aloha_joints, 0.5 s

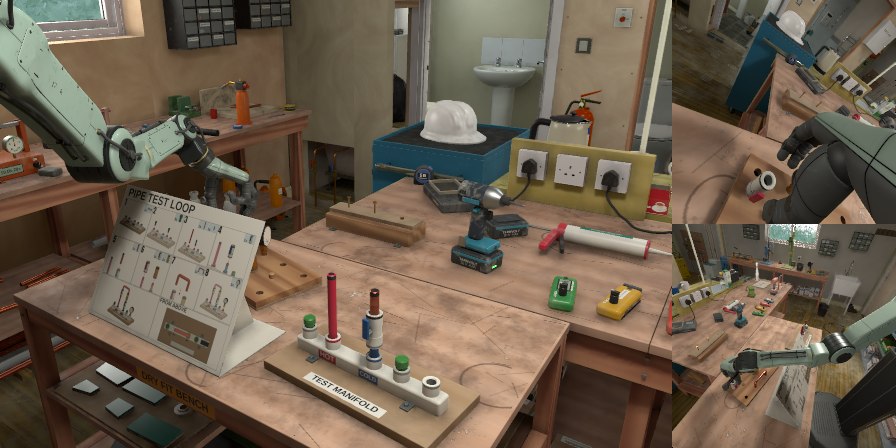R joints -13 39 51 -30 -67 54, 799 85 988, -1 -1 -100, 82 -57 0, 56, tips 19 18 149, 31 94 150, 8 94 150, -13 48 79. Torso joints 834. Base. Camera -436 -675 1516, 87 33 -37, 35 -94 -2
[-0.228, 0.678, 0.892, -0.517, -1.164, 0.940, 0.49, 0.019, 0.018, 0.149, 0.031, 0.094, 0.150, 0.008, 0.094, 0.150, -0.013, 0.048, 0.079, 0.834, 0.000, 0.000, 0.000]

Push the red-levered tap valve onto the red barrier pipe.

[-0.230, 0.696, 0.821, -0.524, -1.112, 0.976, 0.49, 0.019, 0.019, 0.149, 0.031, 0.093, 0.150, 0.008, 0.093, 0.150, -0.013, 0.048, 0.079, 0.834, 0.000, 0.000, 0.000]
